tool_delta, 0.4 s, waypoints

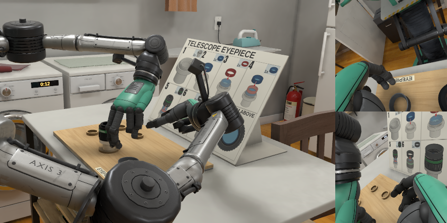R -11 281 865, -83 44 35, 39 0 92, 44, tips 15 6 124, 15 87 126, 6 44 74, -10 41 65, -21 40 59. L -88 319 838, -1 100 0, 49 1 87, 59, tips 15 -10 125, 24 -84 126, 7 -83 125, -10 -40 66, -21 -39 59. Camera 398, 1 29 96, 100 -3 0

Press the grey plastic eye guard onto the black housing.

R513500433500500500501t500499500i500500500m500500500r500500500l501499501 L483492526500499500501t499501500i500500500r500500499l500500501
